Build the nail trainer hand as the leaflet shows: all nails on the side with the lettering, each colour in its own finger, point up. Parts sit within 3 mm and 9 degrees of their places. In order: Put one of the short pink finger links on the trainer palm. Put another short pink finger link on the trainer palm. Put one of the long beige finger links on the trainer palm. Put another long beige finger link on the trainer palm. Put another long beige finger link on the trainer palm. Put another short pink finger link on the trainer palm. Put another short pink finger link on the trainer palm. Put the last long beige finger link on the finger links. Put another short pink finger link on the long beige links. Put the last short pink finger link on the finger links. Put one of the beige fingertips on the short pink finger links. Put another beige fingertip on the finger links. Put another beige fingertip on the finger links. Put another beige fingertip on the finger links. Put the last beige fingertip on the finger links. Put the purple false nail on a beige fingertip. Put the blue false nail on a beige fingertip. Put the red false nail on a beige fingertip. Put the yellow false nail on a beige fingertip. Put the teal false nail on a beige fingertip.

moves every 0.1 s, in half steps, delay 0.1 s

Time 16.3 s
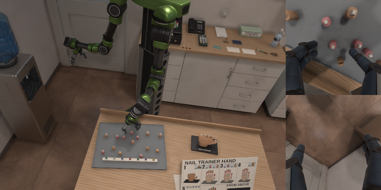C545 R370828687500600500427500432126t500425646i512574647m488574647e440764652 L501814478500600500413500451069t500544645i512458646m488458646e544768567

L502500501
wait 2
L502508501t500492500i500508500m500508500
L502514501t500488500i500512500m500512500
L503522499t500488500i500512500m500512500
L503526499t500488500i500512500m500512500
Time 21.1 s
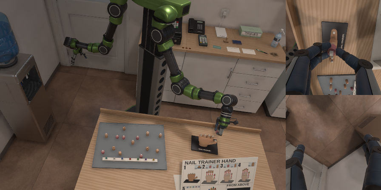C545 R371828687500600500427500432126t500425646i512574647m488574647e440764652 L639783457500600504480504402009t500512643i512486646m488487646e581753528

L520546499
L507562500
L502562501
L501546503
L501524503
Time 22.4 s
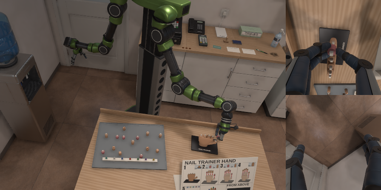C545 R371828687500600500427500432126t500425646i512574647m488574647e440764652 L643796456501600504482504402009t500512643i512486646m488487646e582753529

hold
L500498500502500501500
L500500500503500502500
L498502499506500502500
L498508499506500502500
L498514499506500502500
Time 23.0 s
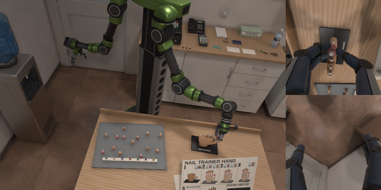C545 R371828687500600500427500432126t500425646i512574647m488574647e440764652 L643796456500600506482506402009t500512643i512486646m488487646e582752528

L500520500
L499524502
L501526503
L501528503
L501528503
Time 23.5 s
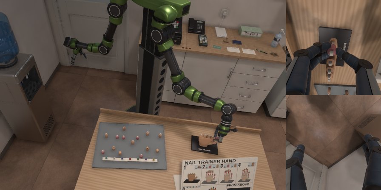C545 R371828687500600500427500432126t500425646i512574647m488574647e440764652 L642800456499600508482508402009t500512643i512486646m488487646e583752527

L501524503
L499522502
L502514501
L500510500
hold
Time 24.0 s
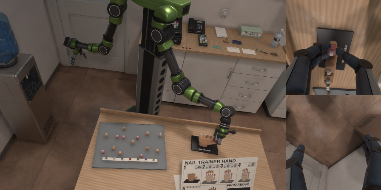C545 R371828687500600500427500432126t500425646i512574647m488574647e440764652 L642806456499600508482508402009t500512643i512486646m488487646e583752527

hold
Lt500488495i500513494
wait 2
L501500503t500494498i500507498m500506498
L501496503t500500499i500500501m500501500
Lt500501500i500499500m500498500
L502490501t500502500i500497500m500497500
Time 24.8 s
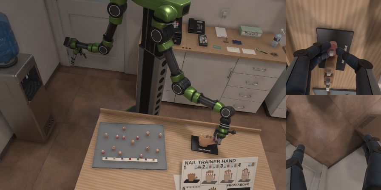C545 R371828687500600500427500432126t500425646i512574647m488574647e440764652 L642806456500600508482508402010t500513644i512486646m488486646e582752527

L502470501t500503500i500496500m500496500
L500444500t500509501i500492500m500491500
L499426502t500518501i500484500m500483500
L496422502t500525501i500477500m500477500
L489436502500502500500t500521501i500480500m500481500
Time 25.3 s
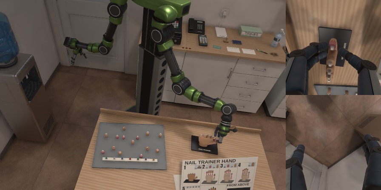C545 R371828687500600500427500432126t500425646i512574647m488574647e440764652 L642798456500600508482508402029t500523645i512477646m488476646e583752527

L480458501
L464480499500504500500m500495500
L448492498500506500500
L425498496500508500500
L405498493500510500500
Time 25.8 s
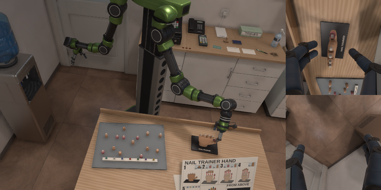C545 R371828687500600500427500432126t500425646i512574647m488574647e440764652 L637790456500600508480508402069t500544646i512457646m488458646e580753527

L382500491499512502500
L365498492499514502500
L348500492499516502500
L334500490497516501500
L327502487497518501500
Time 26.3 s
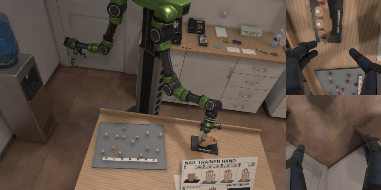C545 R371828687500600500427500432126t500425646i512574647m488574647e440764652 L611790453501600507471507405069t500544646i512457646m488458646e567760532

L322502486496518502500
L321506488498518503500
L320512490498518503500
L321518488498518503500
L319522487498518503500
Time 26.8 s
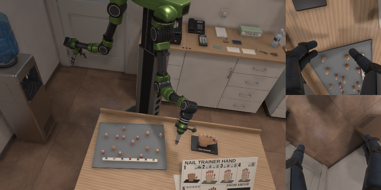C545 R370828687500600500427500432126t500425646i512574647m488574647e440764652 L572791449502600505458505409069t500544646i512457646m488458646e552765539

L319526487498518503500
L319530487499518502500
L319532487498518503500
L319532487496518502500
L319532487496518502500
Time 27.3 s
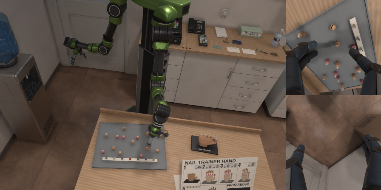C545 R370828687500600500427500432126t500425646i512574647m488574647e440764652 L532797446502600504446504416069t500544646i512457646m488458646e543766541

L321532485496520502500
L322534486498518503500
L328532485498518503500
L337532487498516503500
L348532487498516503500
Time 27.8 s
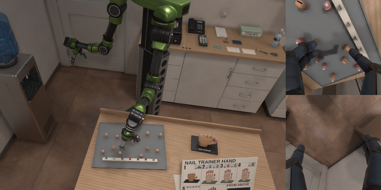C545 R370828687500600500427500432126t500425646i512574647m488574647e440764652 L493804442502600502435503424069t500544646i512457646m488458646e532763534

L364530489498514503500
L383528490498512503500
L406524491498510503500
L429520494498508503500
L450516495
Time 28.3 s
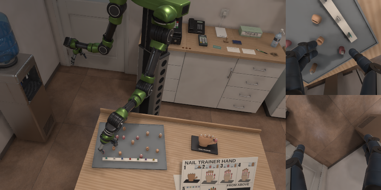C545 R370828687500600500427500432126t500425646i512574647m488574647e440764652 L463811439501600501428502431069t500544646i512457646m488458646e520757525

L466510496499504502500
L482506497
L491502499
hold
hold
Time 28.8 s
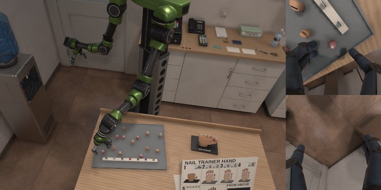C545 R370828687500600500427500432126t500425646i512574647m488574647e440764652 L455814438501600500425501433069t500544646i512457646m488458646e516755522

hold
hold
hold
L504498501
L506498499
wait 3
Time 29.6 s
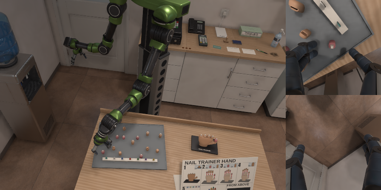C545 R370828687500600500427500432126t500425646i512574647m488574647e440764652 L455813438500600500425500433069t500544646i512457646m488458646e516755522

L502506501t500496500i500505500m500504500
L503514502t500488500i500512500m500512500
L503524502499498502500t500488500i500512500m500512500
L505530503t500488500i500512500m500512500
L505530503t500488500i500512500m500512500
L503526502t500488500i500511500m500512500
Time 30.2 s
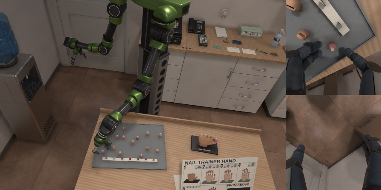C545 R370828687500600500427500432126t500425646i512574647m488574647e440764652 L456817438500600500426500433046t500532646i512469646m488469647e516755522

L502518501t500488500i500511500m500512500
L503510499i500511500m500511500
Lt500494500i500504500m500505500
Lt500496500i500505500m500505500
L502498501t500496498i500502499m500503499
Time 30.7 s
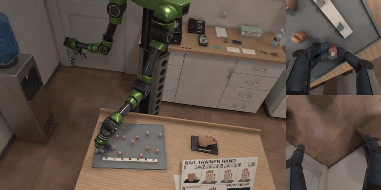C545 R370828687500600500427500432126t500425646i512574647m488574647e440764652 L456821438500600500426500433015t500516646i512484646m488485647e516755522

Lt500490496i500507498m500508497
Lt500489495i500508497m500509496
Lm500508497
Li500509497
L503496499t500491496m500508497
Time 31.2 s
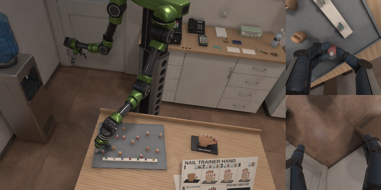C545 R370828687500600500427500432126t500425646i512574647m488574647e440764652 L456821438500600500426500433009t500513644i512485646m488487646e516755522

L503484499t500490496i500510496m500509497
L503470499
L503456502
L506450502500498500500t500489496
L515456503i500510496m500509496
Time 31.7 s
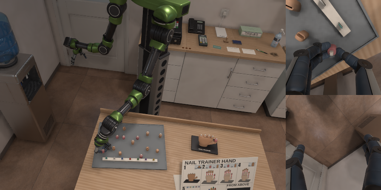C545 R370828687500600500427500432126t500425646i512574647m488574647e440764652 L456817438500600500426500433009t500513644i512486646m488487646e517755523

L525468503501498498500
L544480506501496498500
L563486507500494500500
L589488513500490500500
L612486514500488500500
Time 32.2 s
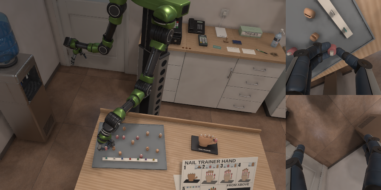C545 R370828687500600500427500432126t500425646i512574647m488574647e440764652 L462810439500600500428500431009t500513645i512486646m488488646e520758526

L636484518501486498500t500488495i500511496m500510496
L653482521501486498500
L668480521503484499500
L677478522503482499500
L681478523501482498500
